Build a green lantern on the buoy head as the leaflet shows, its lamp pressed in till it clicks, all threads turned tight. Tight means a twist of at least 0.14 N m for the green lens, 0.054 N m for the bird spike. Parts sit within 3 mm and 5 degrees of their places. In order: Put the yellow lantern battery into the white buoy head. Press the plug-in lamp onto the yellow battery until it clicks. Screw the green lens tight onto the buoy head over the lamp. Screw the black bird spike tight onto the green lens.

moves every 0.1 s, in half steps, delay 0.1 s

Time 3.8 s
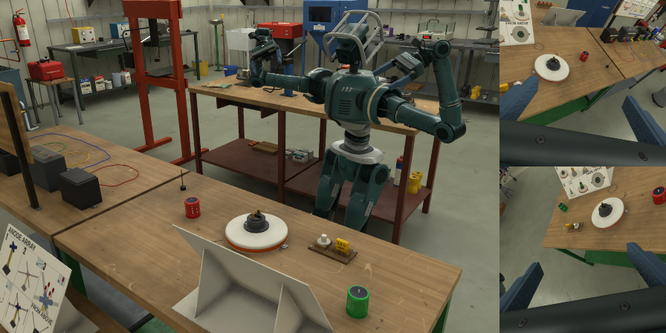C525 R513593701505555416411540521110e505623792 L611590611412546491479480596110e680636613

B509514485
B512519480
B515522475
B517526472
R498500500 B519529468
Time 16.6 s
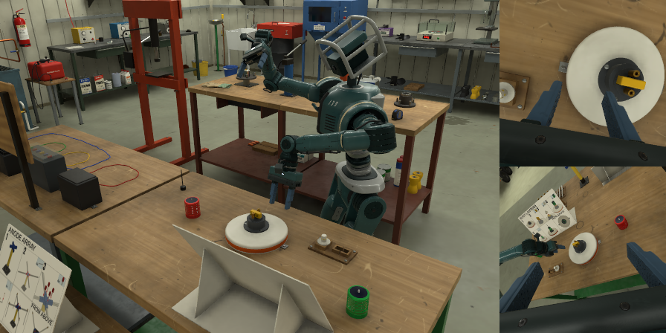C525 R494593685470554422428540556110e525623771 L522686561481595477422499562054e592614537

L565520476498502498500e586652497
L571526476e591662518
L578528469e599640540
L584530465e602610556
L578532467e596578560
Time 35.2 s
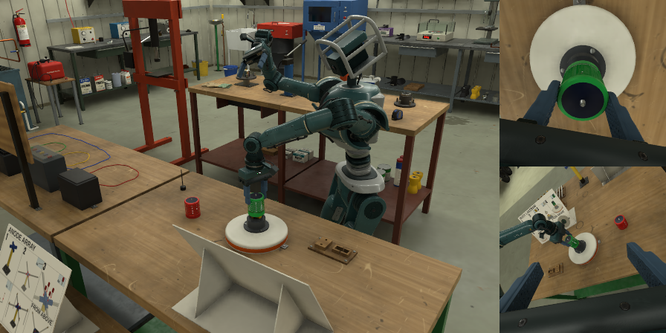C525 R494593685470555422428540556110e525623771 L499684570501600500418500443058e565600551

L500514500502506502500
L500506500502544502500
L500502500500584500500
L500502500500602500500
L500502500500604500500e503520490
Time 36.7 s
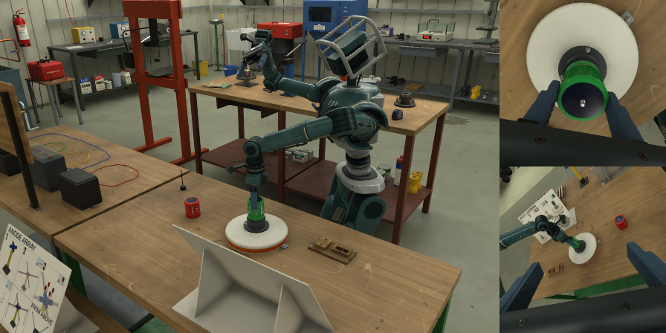C525 R494593685470555422428540556110e525623771 L499688570501600500516500599058e565605549

L500502500500604502500
L500502500500606502500
L500502500500606502500e502500500
L500502500500604502500
L500502500500604502500
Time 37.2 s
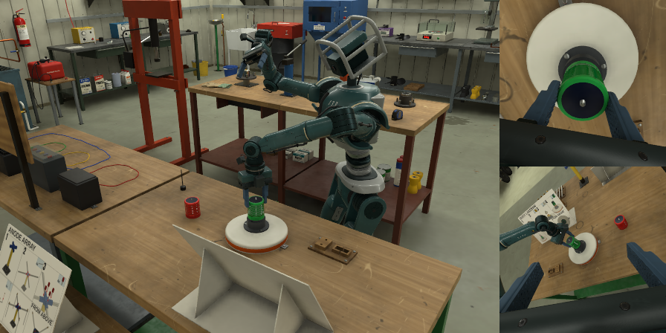C525 R494593685470555422428540556110e525623771 L499688571501600500592499540058e565605549

L500502500500604502500e500498500
L500502500500606502500
L500502500500606502500
L500502500500606502500e502498500
L500502500500606502500
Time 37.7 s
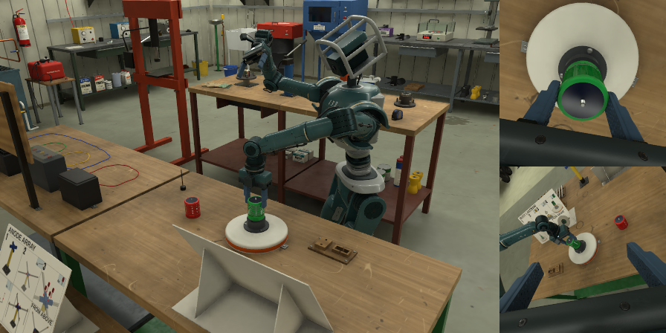C525 R494593685470555422428540556110e525623771 L499688570501600500583499445058e565606549

L500502500500606502500
L500502500502598502500
L500502500502560502500
L500502500502522502500
hold
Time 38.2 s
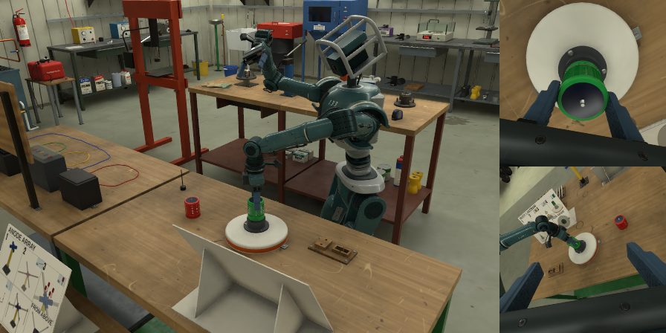C525 R494593685470555422428540556110e525623771 L499688570501600500512500401058e565607548

hold
L500502500502500500510
hold
hold
L498500500500498502500
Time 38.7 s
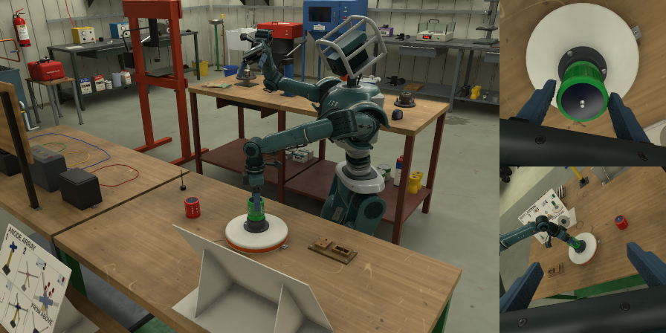C525 R494593685470555422428540556110e525623771 L499688570501600500510500401068e565607548

L500498500500476502500
L500498500500434500500
L500500500500406500500
L498500500500396500500
L500500500502396500500
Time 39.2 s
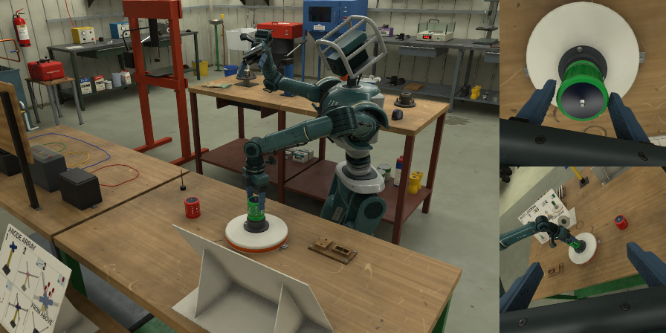C525 R494593685470555422428540556110e525623771 L499688570500600500559500419068e565605549

L500498500500396500500e498490506
L502500500500396500500
L500500500500396500500
L498500500500396500500
L500500502502396500500
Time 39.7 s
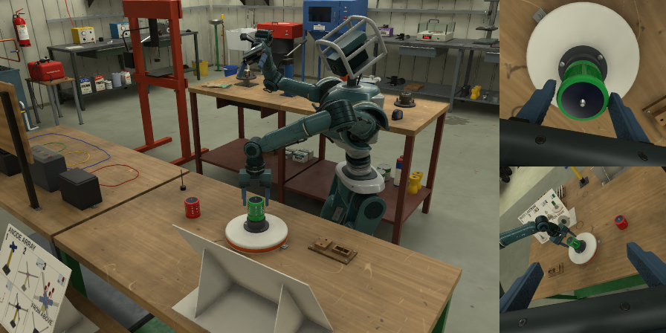C525 R494593685470555422428540556110e525623771 L499688570500600500600500506068e564601551

L500500500500396500500
L500500500500396500500
L500500500500396500500e495484512
L500500500500396500500e500496502
L500500500500396500500
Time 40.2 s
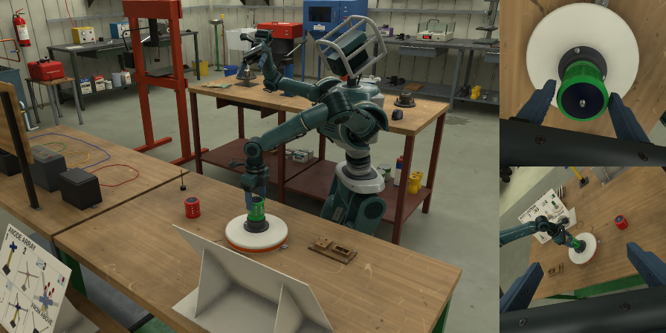C525 R494593685470555422428540556110e525623771 L499688570500600500550500587068e562596555

L502500500500396500500e500500500
L500498500500394500500e504504494
L500500500502394500500e502504496
L500500500500396500500e500500500
L500500500500396500500e498500502
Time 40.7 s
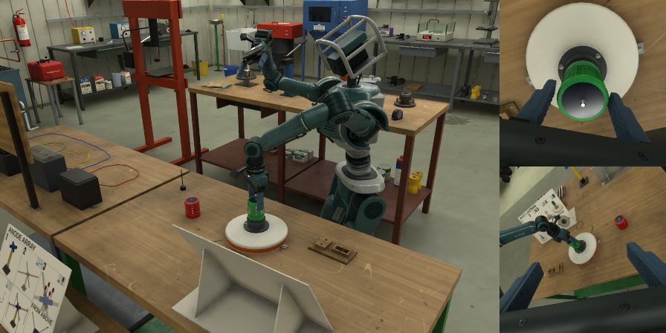C525 R494593685470555422428540556110e525623771 L499688570500600500454500589068e563596555

L500500500500396500500e498498502
L500500500500396500500e498498502
L500500500500396500500e500504498
L500500500500396500500e500500500
L500500500502396500500e500500500
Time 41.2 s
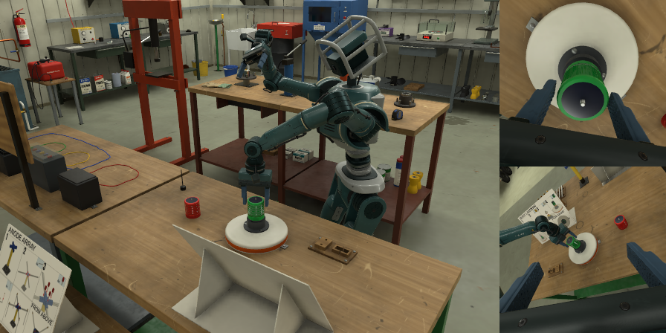C525 R494593685470555422428540556110e525623771 L499688570500600500402500521068e563596555

L500500500502396500500e498498502
L500500500500420498500
L500500500500462500500
hold
L500500500500500500500
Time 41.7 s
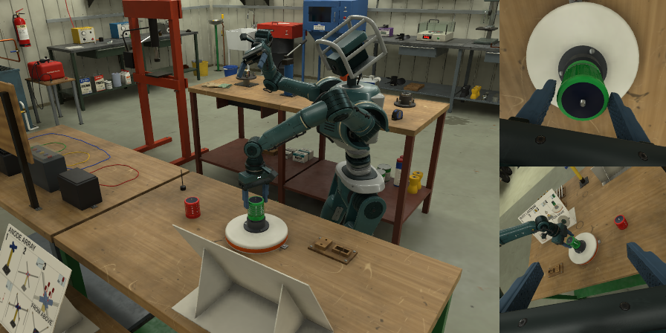C525 R494593685470555422428540556110e525623771 L499688570500600500416500446068e562594557

hold
L500500500500500500474
hold
hold
hold
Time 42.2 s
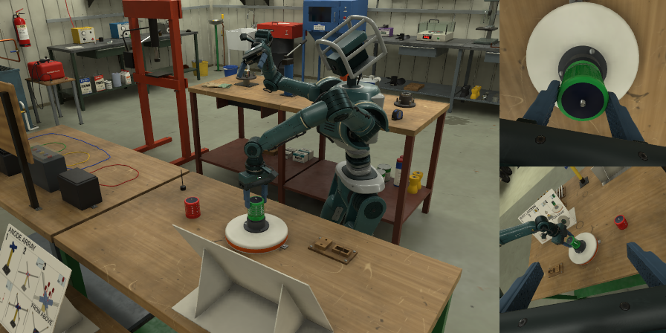C525 R494593685470555422428540556110e525623771 L499688570500600500416500446059e562594557

L500500500500526500500
L500500500500568500500
L500500500500596500500e509524479
L500500500500604500500
L500500500498606500500
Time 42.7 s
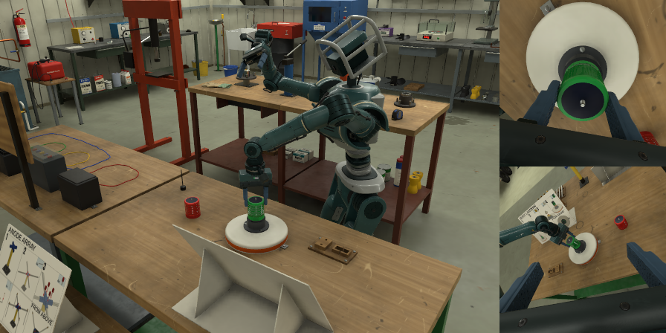C525 R494593685470555422428540556110e525623771 L499688570500600500401500487058e563597554

L500500500498604500500
L500500500500604500500
L500500500500606500500e507520486
L500500500498606502500
L500500500498604502500
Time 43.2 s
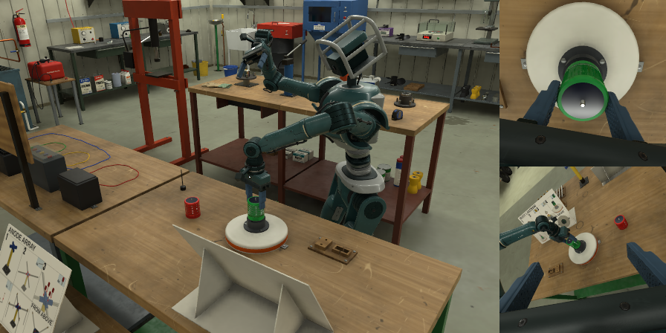C525 R494593685470555422428540556110e525623771 L499688570500600500444500583058e564602550

L500500500500606502500
L500500500500606502500e505518490
L500500500500606502500e504506496
L500500500500606502500
L500500500500606502500
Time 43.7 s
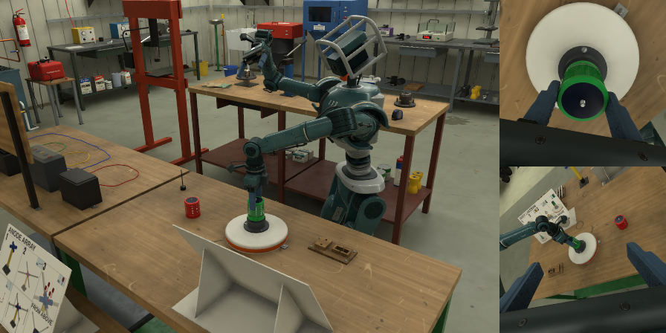C525 R494593685470555422428540556110e525623771 L499688570501600500531500595058e565605549

L500500500500604502500e502496500
L500500500500604502500
L500500500500606502500
L500500500500606502500e504502498
L500500500500604502500e502494502
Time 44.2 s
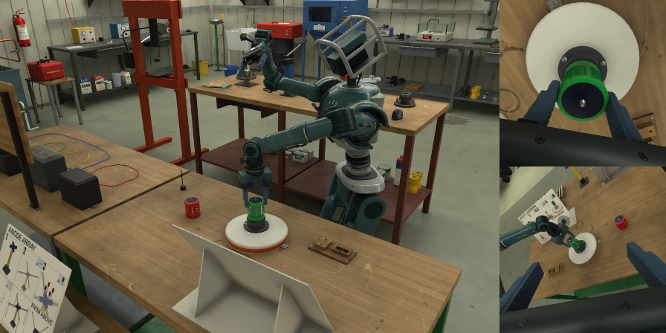C525 R494593685470555422428540556110e525623771 L499689570501600500599499515058e565606549

L500500500500604502500
L500500500500606502500
L500500500500606502500e502498500
L500500500500604502500
L500500500500604502500
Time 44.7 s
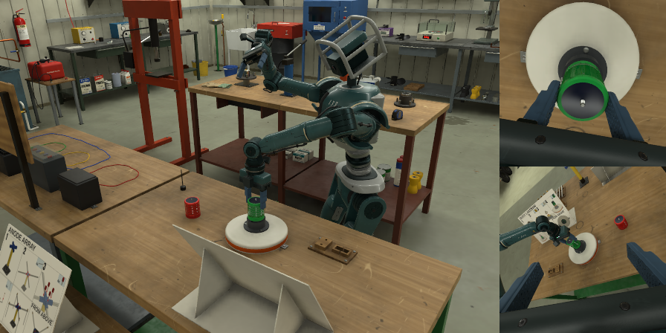C525 R494593685470555422428540556110e525623771 L499689570501600500566499425058e565605549

L500500500500606502500
L500500500500582500500
L500498500500540500500
hold
hold
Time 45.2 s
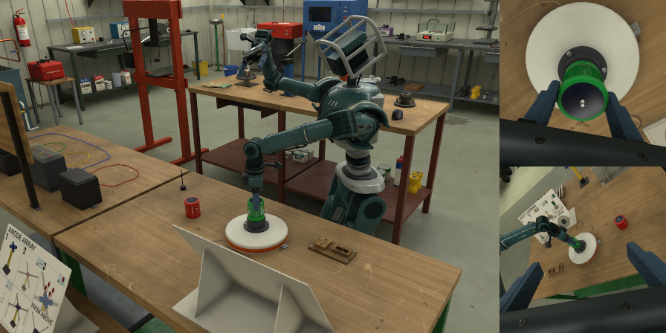C525 R494593685470555422428540556110e525623771 L499689570500600500505500400058e565607548

hold
hold
hold
L500496500
hold
hold
L500496500500500500510
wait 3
L500502500502476500500
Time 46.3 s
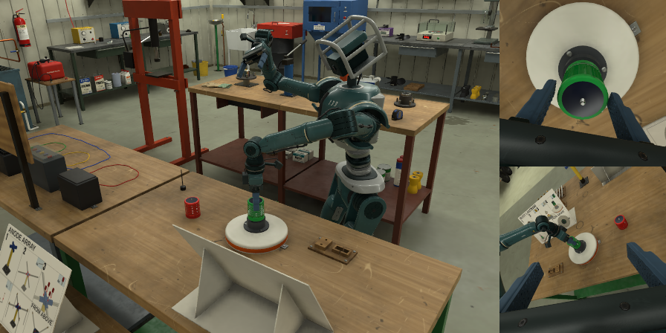C525 R494593685470555422428540556110e525623771 L499688570500600500505500400068e565607548

L500502500502434500500
L500500500500404500500e498492504
L500500500500394500500
L500500500500396500500
L500500500500396500500
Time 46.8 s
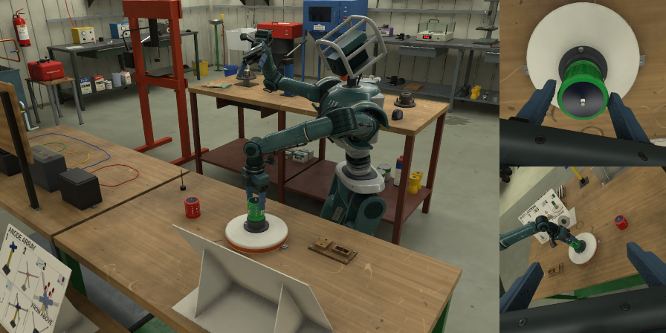C525 R494593685470555422428540556110e525623771 L499688571500600500555500416068e565605549

L500500500500394500500
L502500500500394500500
L500500500500396500500e498488506
L500500500502394500500
L500502500502394500500
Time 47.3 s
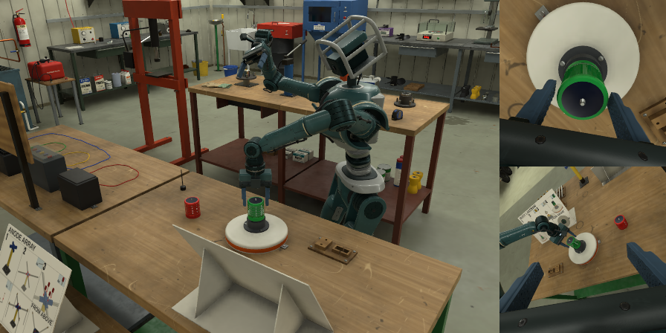C525 R494593685470555422428540556110e525623771 L499688570500600500599500511068e564601552

L500500500500396500500
L500498500500394500500
L500500500500394500500e495486512
L500500500500396500500e498496504
L500500500500396500500e500498502
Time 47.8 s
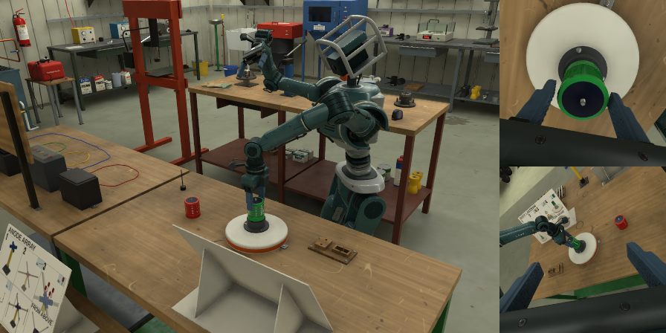C525 R494593685470555422428540556110e525623771 L499688570500600500544500590068e563596555

L500500500500394500500e500498502
L500500500500394498500e498500502
L500500500500396498500e498500500
L500500500500396500500e502502496
L500500500500394500500e502498500
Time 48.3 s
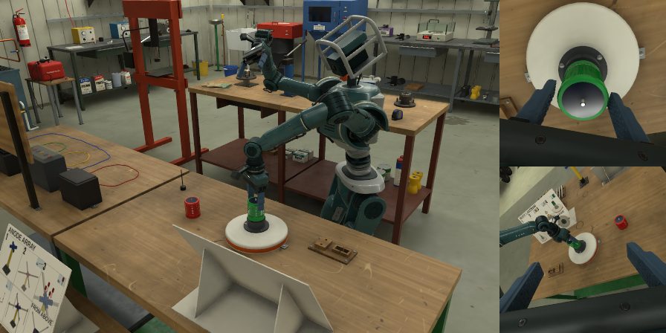C525 R494593685470555422428540556110e525623771 L499688570500600500457500590068e562596556

L502500500500396500500e500502500
L500500500500394500500e500498502
L500500500500394500500e502502498
L500500500500396500500
L500500500500394500500e500500500
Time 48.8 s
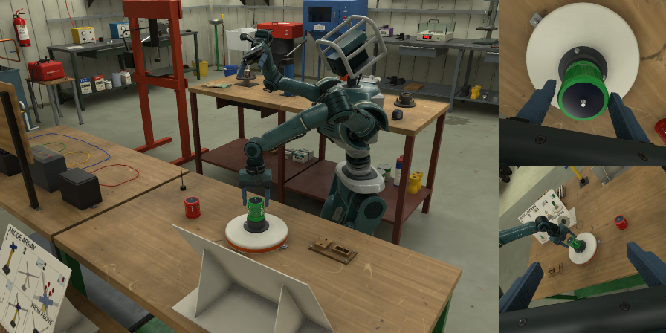C525 R494593685470555422428540556110e525623771 L499688570500600500400500502068e562596555

L500500500500420500500
L500502500502460500500
hold
hold
hold
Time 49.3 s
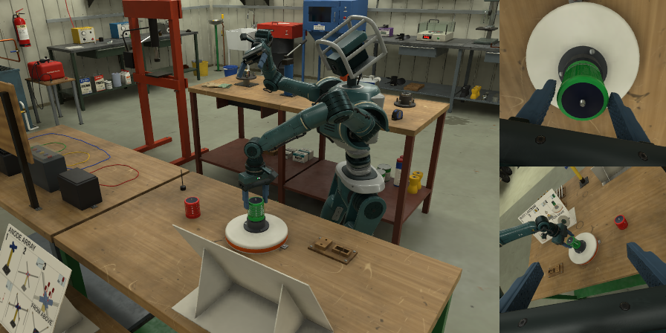C525 R494593685470555422428540556110e525623771 L499688570500600500415500447068e562595556

hold
hold
hold
L500502500
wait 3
L500500500500500500474
hold
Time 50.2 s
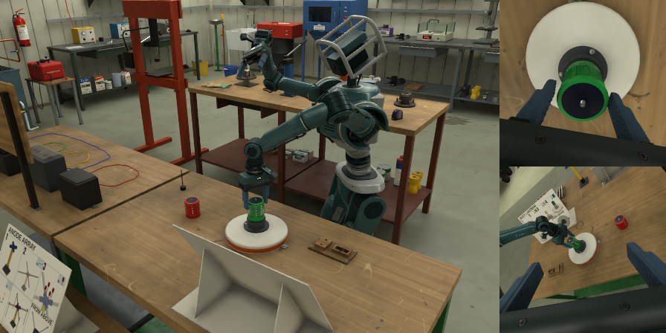C525 R494593685470555422428540556110e525623771 L499689570500600500415500447068e562596556

hold
hold
L500500500498524500500
L500500500498566500500
L500500500500596500500e509522481
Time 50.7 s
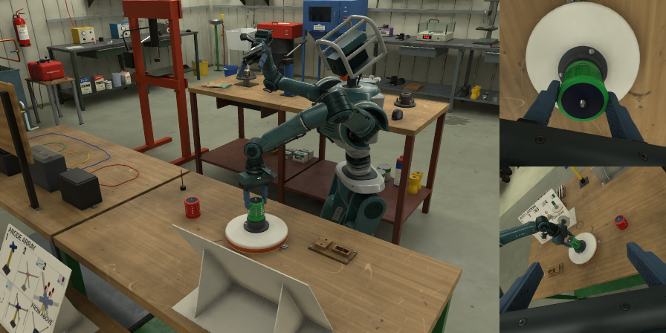C525 R494593685470555422428540556110e525623771 L499689570500600500414500449058e562596556

L500500500500604500500
L500500500500606500500
L500500500500604502500
L500500500500606502500e509520483
L500500500500606502500
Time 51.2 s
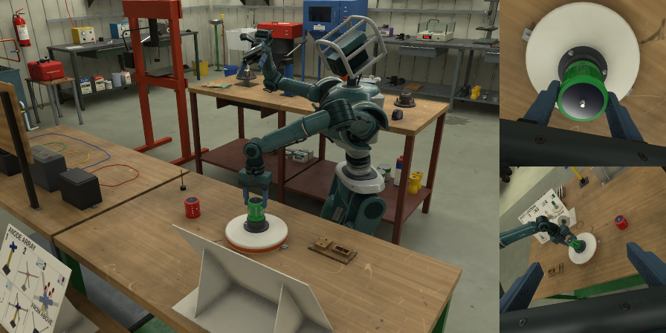C525 R494593685470555422428540556110e525623771 L499689570500600500411500546058e564601552

L500498500500606502500
L500498500500606502500
L500498500500606502500e507520488
L500498500500606502500
L500498500500606502500e502498500
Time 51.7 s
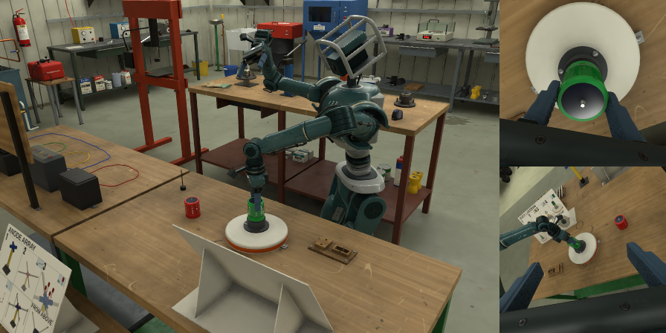C525 R494593685470555422428540556110e525623771 L499689570501600500491500600058e565606549

L500498500500606502500
L500498500500604502500
L500498500500606502500e500494502
L500498500500606502500
L500498500500606500500
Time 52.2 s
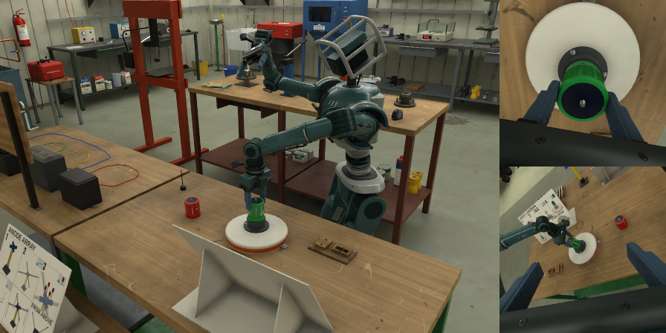C525 R494593685470555422428540556110e525623771 L499689571500600500573500568058e565605549

L500498500500606500500e502500500
L500498500500604502500
L500498500500604502500
L500500500500606500500e500494502
L500498500500606502500
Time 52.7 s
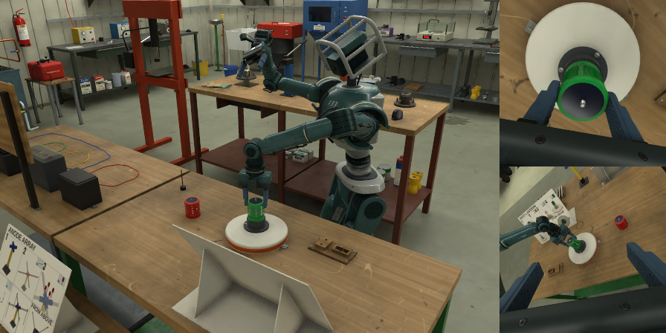C525 R494593685470555422428540556110e525623771 L499689571500600500594500466058e565606548

L500498500500606502500
L500498500500596502500
L500498500500582502500
L500498500500566502500
L500498500500550502500
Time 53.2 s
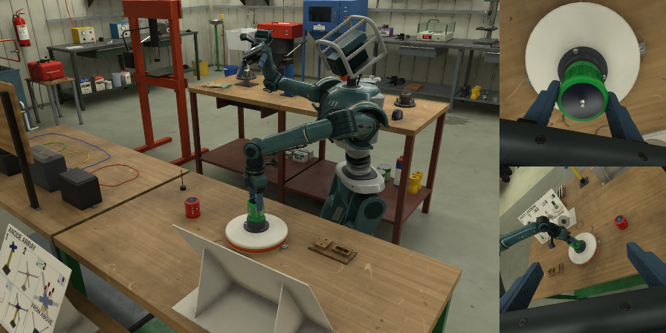C525 R494593685470555422428540556110e525623771 L499689570501600500529500404058e565607548

L500498500500532502500
hold
L500498500500504500500
hold
hold
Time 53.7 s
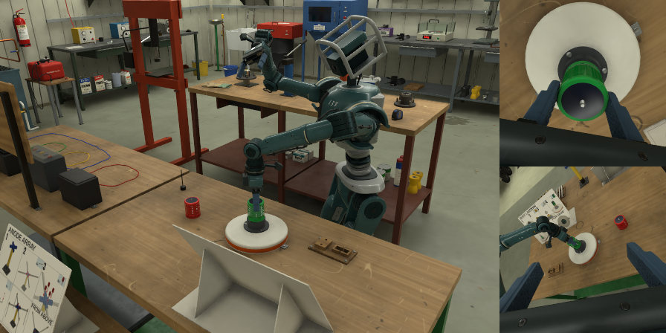C525 R494593685470555422428540556110e525623771 L499690570500600500505500400058e565608548

hold
hold
L500496500
hold
hold
L500496500500502500514
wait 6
